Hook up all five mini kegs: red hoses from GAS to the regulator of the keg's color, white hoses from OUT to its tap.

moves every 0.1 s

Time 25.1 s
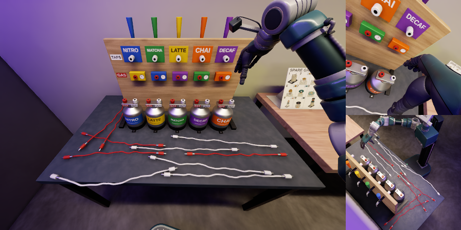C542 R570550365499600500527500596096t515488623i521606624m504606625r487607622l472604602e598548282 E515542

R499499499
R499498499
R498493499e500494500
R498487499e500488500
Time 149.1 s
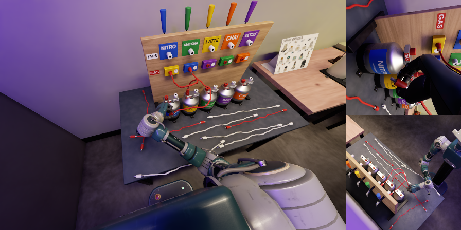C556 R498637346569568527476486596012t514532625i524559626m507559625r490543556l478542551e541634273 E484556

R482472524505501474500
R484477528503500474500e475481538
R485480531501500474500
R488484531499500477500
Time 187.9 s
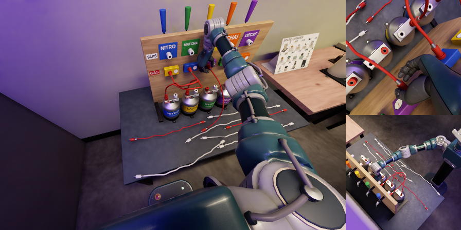C556 R558609410556576533429564472023t515528625i524566626m506566626r490540564l478540557e561569326 E484556

Rt500505500i500492500m500494500
Rt500502499i499497499m500499499
Rt501510497i499495498m500496498r500501499l500500499
Rt502519493i498492496m499492496r500500497l500500497
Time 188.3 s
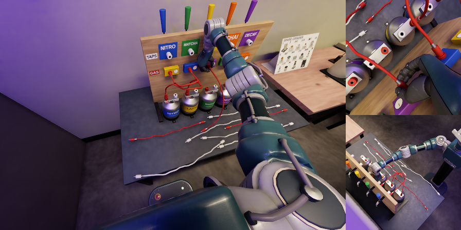C556 R558609410556576533429564472012t515532624i524558625m507560625r490540566l479539559e561569326 E484556

Rt502521493i498491497l501500497
Rt502522492i498491496m499491496r500500497
Rt502525490i498489496m500489495r500500497l501501498
Rt503528488i498487495m500488494l500500498
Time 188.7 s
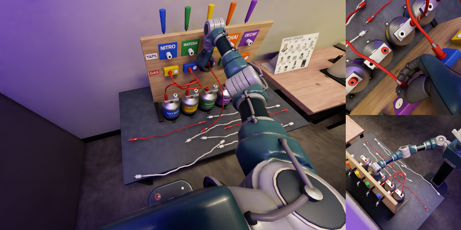C556 R558609410556576533429564472010t515533624i523558625m506560625r490540562l479540556e561569326 E484556

Rt503530486i498486494m499487493r500500497l500500498
Rt503529487r500500497l500500498
Rt503528488i498487495m499488494l500501498
Rt503527488i497488495r500501497l500501498
hold
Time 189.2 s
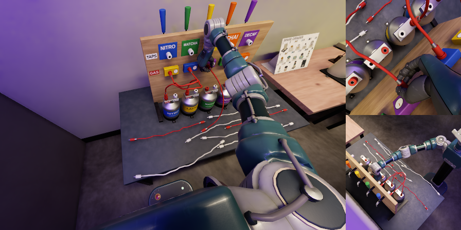C556 R558609410556576533429564472010t515533624i524557625m506560624r490540558l478540553e561569326 E484556

R498498500t504535483i497484493m500484492l500501499
R497498504t505537481i497482492m499483491r500501499l500501499
R497498506
Rt503537481r500501499
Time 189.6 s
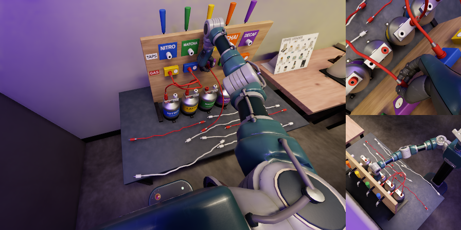C556 R558609411556576532429564472009t516535623i523558625m503560624r490541557l478541551e558568328 E484556

hold
Rt505537480i498481491r499502499
hold
hold
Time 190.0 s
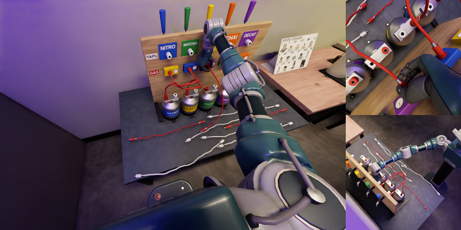C556 R558609411556576532429564471009t516535623i524558625m502560624r490543556l478542551e557567328 E484556

hold
hold
R496497507
R496496508
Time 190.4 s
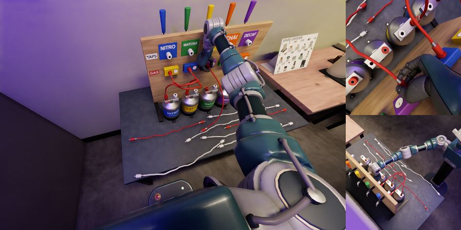C556 R558609412556576531429564471009t517535623i524559625m502560624r489543556l478542551e556567329 E484556

R496496508
hold
hold
R499500500500500500500
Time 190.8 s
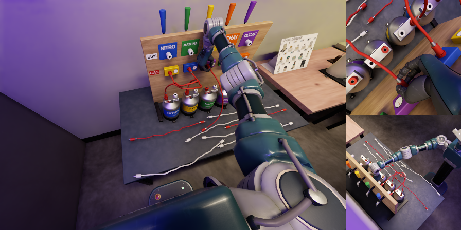C556 R558609412556577531429564471009t517536623i525559625m502561624r489543556l478542551e555566329 E484556

hold
hold
hold
R499499499500500500500
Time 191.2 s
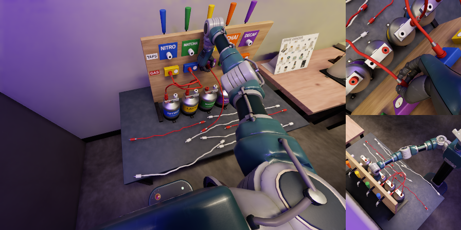C556 R558609411556577530429564470009t516536623i524559625m502560624r489543556l478542551e556566328 E484556

hold
R499499499
hold
R499499498500500500500
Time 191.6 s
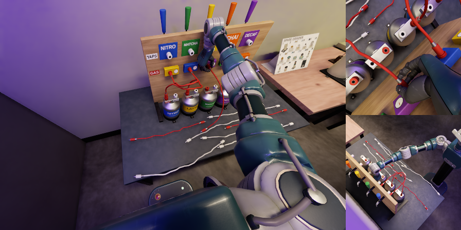C556 R559609410557577530429564470009t516536623i524559625m502560624r489543556l478542551e557566328 E484556

hold
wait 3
Rt502521491i498489496m503489495
Rt500502500i500499500m500499500
Rt500499500i500501500m499501500
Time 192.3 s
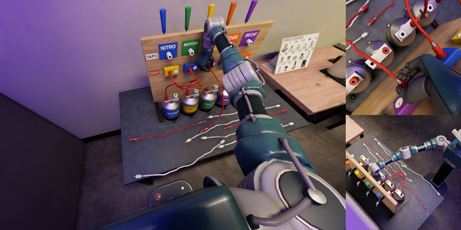C556 R558609410556577530429564469012t516534624i524560625m502561625r489543556l478542551e557566327 E484556

Rt500499500i500502500m499501500
Rt500499499m499502499
Rt500498500i500502500m499502500
Rt500491500i500509500m500509500r500499502l500499502
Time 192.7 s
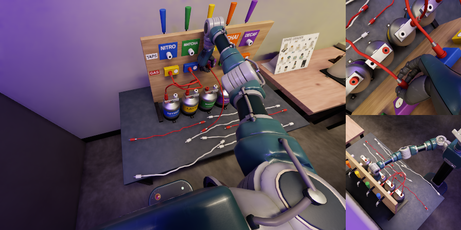C556 R559609410557577530429564470016t516532623i524562625m501564624r489543556l478542551e557566327 E484556

Rt499485501i500513500m502514501r500498506l500499503
Rt499482501i500517500m502518501r500499504l501497504
Rt499486501i500513500m503513501r501497504l501499505
Rt500492500m503506500r501498504
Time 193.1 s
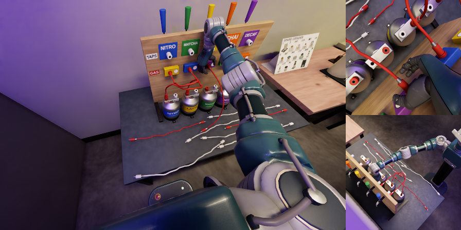C556 R559609410557577530429564470053t515513625i524580625m504582626r490540562l478539556e557566327 E484556

Rm503501500l501500503
Rr500500502l500500502
Rr500500502
Rr500501501l500500501
Rr500501501
R496495499502500500500
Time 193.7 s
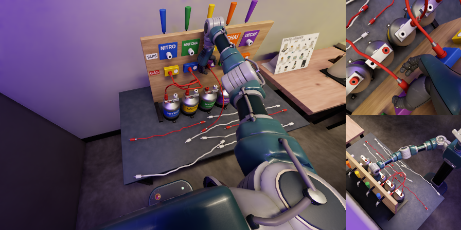C556 R559609410557577530429564470055t515512624i524582625m506582625r491540565l479539559e557566327 E484556

R490488501504500501500r499500501
R488485497
R492489486502501501500
R499497474502503501500
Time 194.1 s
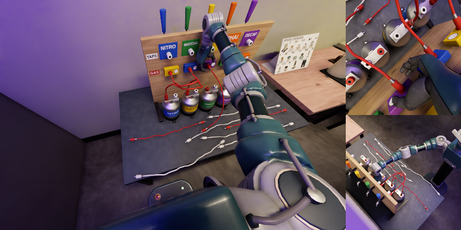C556 R555604409556576533428564473055t515512624i524582625m506582625r490540566l479539559e561568326 E484556

R508504463503505503500
R512509456504509506500
R513513453506515509500
R512516452508519511500
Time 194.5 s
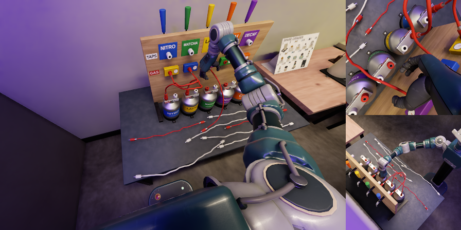C556 R559608392554578531421560488055t515512624i524582625m506582625r490540566l479539559e580582313 E484556

R511521451509523512500
R507527452510525512500
R499533457510525512500
R492539464510525512500
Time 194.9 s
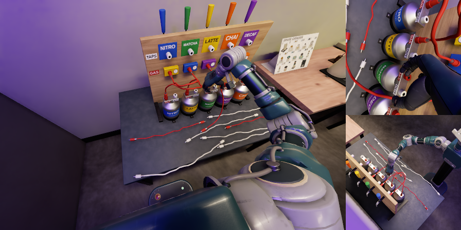C556 R561620372550583525414544526055t515512624i524582625m506582625r490540566l479539559e600590292 E484556

R485543471510525512500
R481545474510525511500
R480545473510525511500
R481542469509526511500
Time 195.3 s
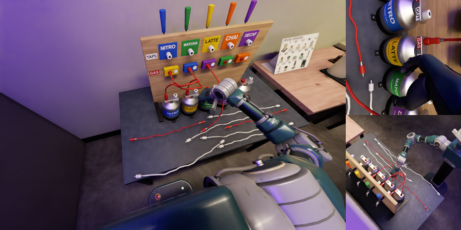C556 R554639360544588520425523562055t515512624i524582625m506582625r490540566l479539559e604599275 E484556

R484539464509526510500
R488535462509524509500
R492532462508520508500
R496529466506516506500
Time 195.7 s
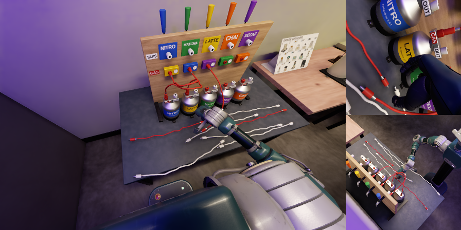C556 R548656345537591517450504586055t515512624i524582625m506582625r490540566l479539559e599612256 E484556

R500528474504511504500
R502526483502506502500
R504521492500503500500
R503514497
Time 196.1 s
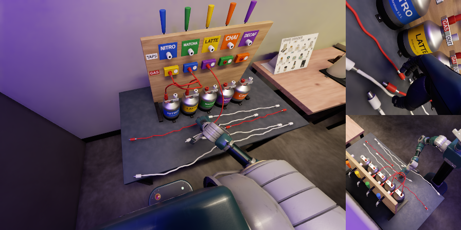C556 R549667337536592516460499592055t515512624i524582625m506582625r490540566l479539559e595617244 E484556

R501507499500500500500
hold
hold
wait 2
R499499500
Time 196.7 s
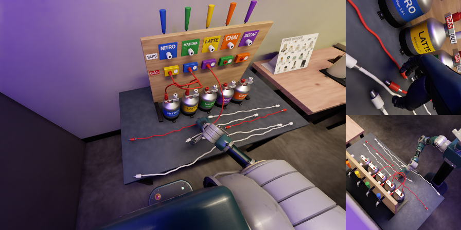C556 R549669337535592516460499592055t515512624i524582625m506582625r490540566l479539559e594617243 E484556

R499499501
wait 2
R500500499
hold
R501501500t500505500i500495500m500495500
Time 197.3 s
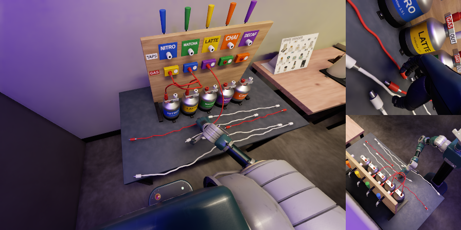C556 R549669337536592516460499592055t515512624i524582625m506582625r490540566l479539559e594617243 E484556

R505506502t500510500i500490500m500490500
R507511503t500512500i500488500m500488500
R506512502t500511500i500488500m500488500
R504511501t500509500i500495500m500495500
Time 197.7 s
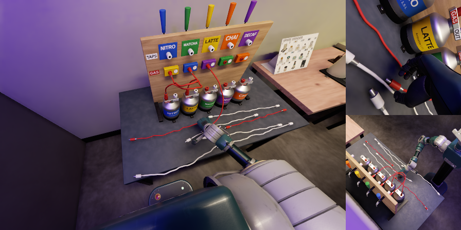C556 R552672338536592516460499592032t515523624i524570625m506570626r490540566l479539559e594617243 E484556

R502509500t500502500i500496500m500496500
R500507500t500503500
Rt500503499i499496499m500496499
Rt499500500i500499500m500499500
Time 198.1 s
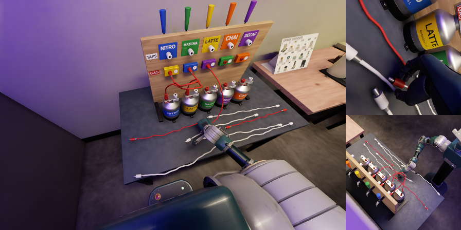C556 R553676339535592516460499592023t515528624i524565625m506566625r490540566l479539559e594618243 E484556

Rt500503499i499498499m500498499
R499500499t501508498i499496499m500496498r500501498l500500498
R499501499t500500501i500501500m500501500r500501500l501500500
Rt500498501
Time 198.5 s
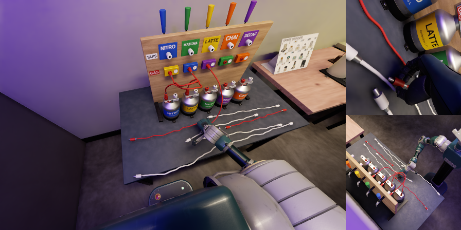C556 R553676339535592516460499592015t515532623i523563624m506563624r490540565l478539558e593618243 E484556

R500501499t500495501i501503501r500500501l500500501
Rt500498500
hold
hold
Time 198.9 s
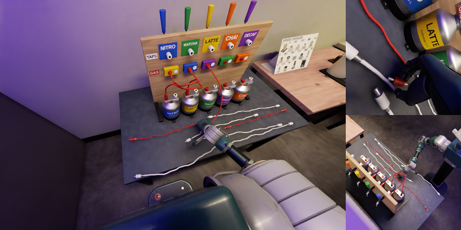C556 R553676339535592516460499592022t515528624i524566625m506566625r490540566l478539559e593618243 E484556

R495500499t500505500i500495500m500496500
R492501498
R493501498i500495500m500495500
R496500498500500501500t500505500i500495500m500498500
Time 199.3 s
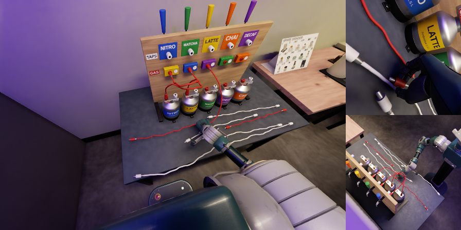C556 R551677338536592516460499592016t514531624i524561626m506562625r490540566l478539559e592619243 E484556

Rm500501500
Rt501502500i499498500m500499500
Rt502517495i498491497m500491497r500500499l501500499
Rt504530488i497484494m500484494r500500497l501500497
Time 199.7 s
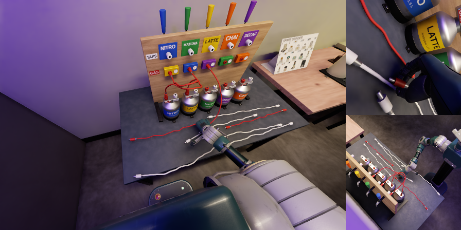C556 R550677338535592516460499592013t514532625i524560626m506561625r490540566l478539559e592619242 E484556

Rt505532486i497483493m499484493
Rt504529488i497485494m499487494r500500497
Rt503526490i497487495m499488495r500500497l501501498
Rt503523492i498488496m500490496l501501498
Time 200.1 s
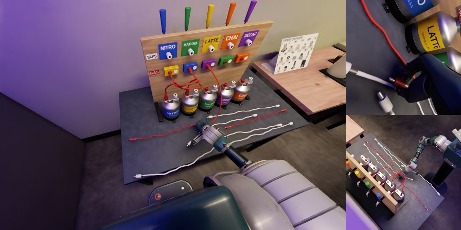C556 R550677338535592516460499592010t514533625i524558626m506559625r490540562l479539556e592619242 E484556

Rt503521492i498489496r500500497l500501498
Rt503519493m500491496l500500498
Rt503517495i498491497m500492497r500501497l500500498
Rt502515495i498492497m500494497r500500499
Rt502505498i499500499m500501499r500500502l500500502
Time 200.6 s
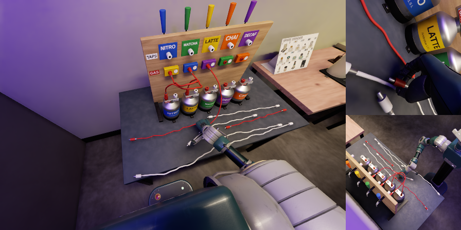C556 R550677338535592516460499592011t514533625i524559626m506559625r490541558l479540553e592619242 E484556

Rt501494500i500509500m500509500r500499506l501499506
Rt501490500i500511500m500511500r500500506l500499505
Rt501489500i500511499m500510500l500499504
Rt501490500i500505500m500505500r500500502
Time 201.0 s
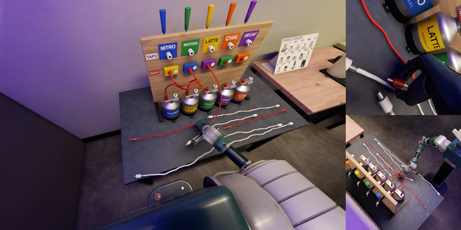C556 R551677338535592516460499592028t515526624i524569625m506570625r490540565l478539558e592619242 E484556

Rt501493500m500501500
Rt501495500r500500501
Ri500499500
hold
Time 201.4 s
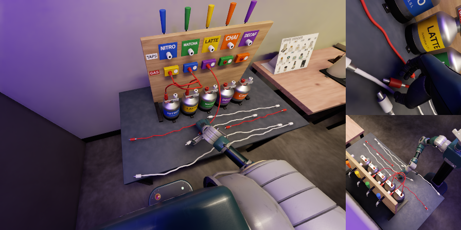C556 R550677338535592516460499592035t515521624i524571626m506571625r490540566l478539559e592619242 E484556

Rt500499501
Rt500500501
hold
Rt501501500
hold
Rt501501500
Rt500502500
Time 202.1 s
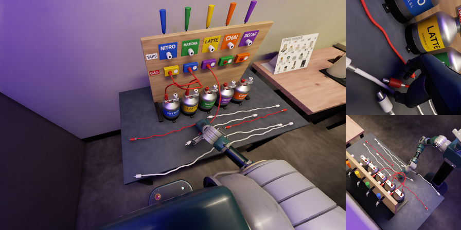C556 R550677338535592516460499592034t515521624i524570626m506571625r490540566l478539559e592619243 E484556

R495502495t500506500i500494500m500495500
R485505487t500511500i500488500m500489500
R483506485t502512500i500488500m500488500
R490506490t502510500i500494500m500495500
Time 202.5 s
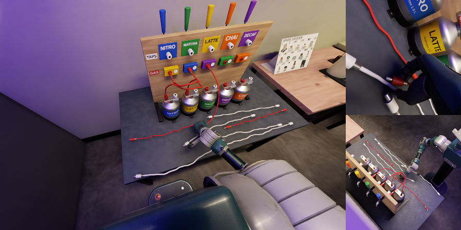C556 R546677335535592517460498592016t513530624i523561626m506561625r490540566l478539559e589621240 E484556

Rt502505500i500497500m500496500
Rt503501500m500499500
Rt504508498i500495499m500496499r500500499
Rt504516495i499491497m500493497r500500497l501501498
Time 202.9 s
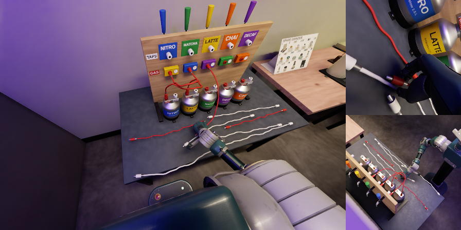C556 R546677335535592517460498592011t512532625i523559626m506558625r490540566l478539559e589621240 E484556

Rt505520493i499489496m500491496
Rt503512496i499492497m500495498r500500497l501501497
Rm500498499r500500497
Rr500500497l500500498
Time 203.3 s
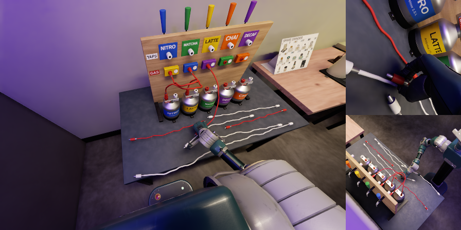C556 R546677335534592517460498592000t514539623i523557625m506552623r490540562l479540556e589622239 E484556

Rt502508498r500500497l500500498
Ri500493498r500500497l500500498
Rt502507498m500499500l500501498
R499500500500500500500r500501498l500501498
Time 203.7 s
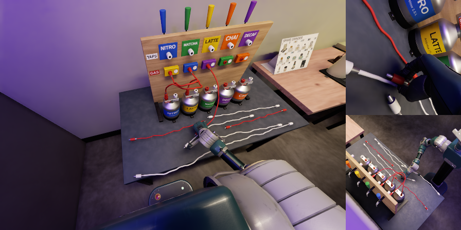C556 R546677335534592517460498592001t514539623i523557625m506553623r490540559l479540554e589622240 E484556

Rr500501498l500501498
Rl500501498
hold
R499500499t502508497i498493498r499501499
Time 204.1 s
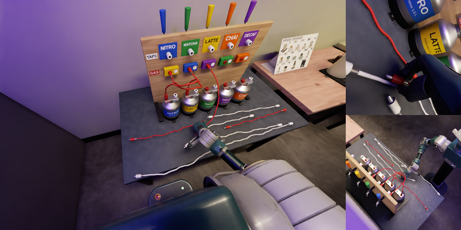C556 R545677335534592517460498592001t514539623i524557625m506553624r490541557l478542551e589622239 E484556

hold
hold
R500500500r500502499
hold
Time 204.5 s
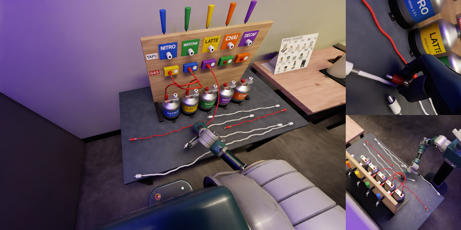C556 R545677335534592517460498592001t514539623i523557625m506553623r490543556l478542551e589622239 E484556

Rt502506498i499495498m500500499r500501500
Rt502498500i500502499m500507501r500499504l501499503
Rt501488501i501510500m500515502r500498507l501497505
Rt501485502i501513500m500516502r500498508l500498504
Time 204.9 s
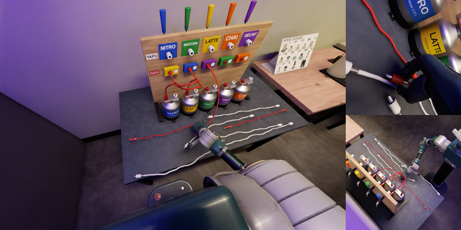C556 R545677335534592517460498592013t514534623i524562625m507563625r490541561l479540555e589622239 E484556

Rt501484502i500512501
Rt501487501i499506500r500499503l500500502
Rt502489501i499501500r500500502
Rt502491501
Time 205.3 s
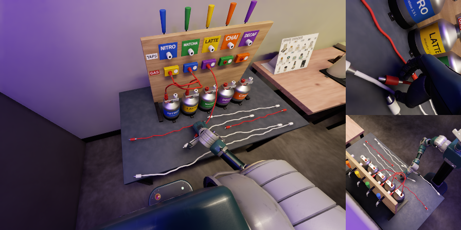C556 R545677335534592517460498592032t514523624i523571625m507570625r490540565l478539557e589622240 E484556

Rr500500501l500500502
hold
hold
Rl501500501
Rt502496501
hold
Rt503497501
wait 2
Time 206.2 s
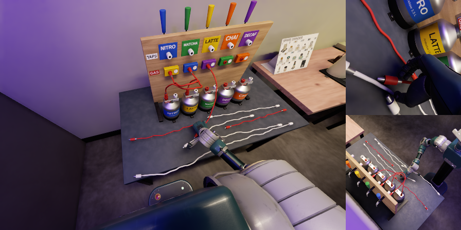C556 R545676335534592517460498592033t515522625i523570625m507570625r490540566l479539559e589622240 E484556

R499500499t503497500
Rt503498500
hold
hold
R499499499t502500500
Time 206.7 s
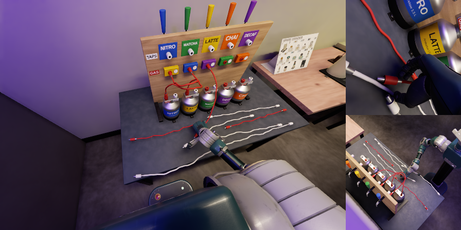C556 R545676335534592517460498592034t515521624i523570625m507570625r490540566l479539559e589622240 E484556

hold
hold
Rt501501500
Rt501497500i500505500m500505500
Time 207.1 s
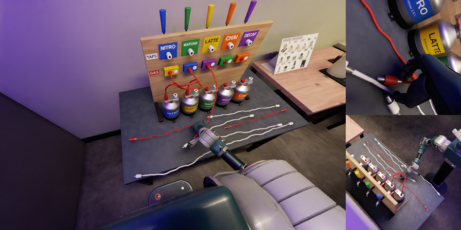C556 R545676335534592517460498592034t516521624i523570625m507570625r490540566l479539559e589621240 E484556

Rt500493500i500507500m500507500
Rt500492500
hold
Rt500496500
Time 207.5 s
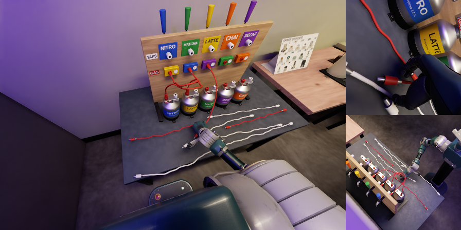C556 R545676335534592517460498592047t516515624i523577625m507577625r490540566l479539559e589621240 E484556

hold
Rt499499500
Rt499500500
R499499499t499501500
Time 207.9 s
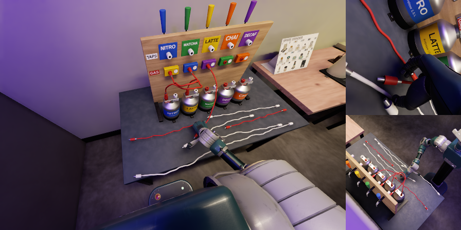C556 R545676335534592517460498592049t515513624i523577625m507577625r490540566l479539559e589621240 E484556

R497496497499500499500
R495492494t500502500
R493487494t500502500
R493485496t500502500
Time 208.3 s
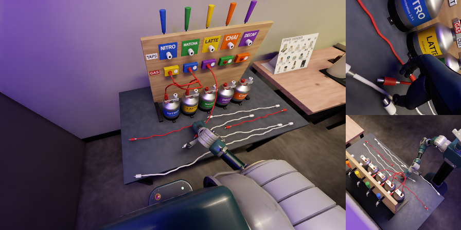C556 R543672333535592516460499592047t515515624i523577625m507577625r490540566l479539559e589622239 E484556

R496490498
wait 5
R499500499
hold
hold
R499498499i500501500m500501500
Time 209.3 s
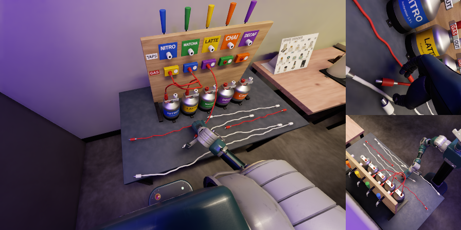C556 R543671333535592516460499592046t515516624i523577625m507577625r490540566l479539559e589621240 E484556

R497492498t500495500i500505500m500505500
R494486496
R492485496499498499500t500496500
R490487495497495498500
